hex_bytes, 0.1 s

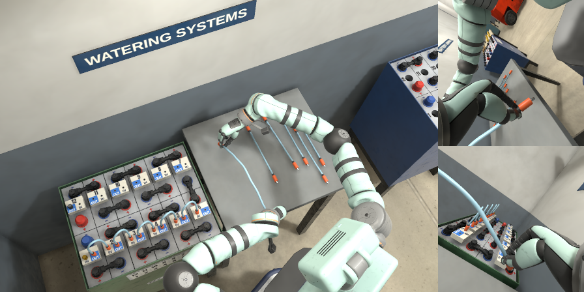R 44 1367 677, -25 91 -32, -91 -33 -26, 0, tips 12 31 105, 13 47 106, 6 37 52. L 198 1366 415, -24 95 21, -82 -8 -57, 0, tips 13 -30 105, 14 -46 106, 6 -38 52. Base. Camera 2394, 2 90 44, 100 -2 0

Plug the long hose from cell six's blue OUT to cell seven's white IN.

80280A804800800800FFF800800800800800800800800800801812800800800800FFF800800800800800800800800800800800800
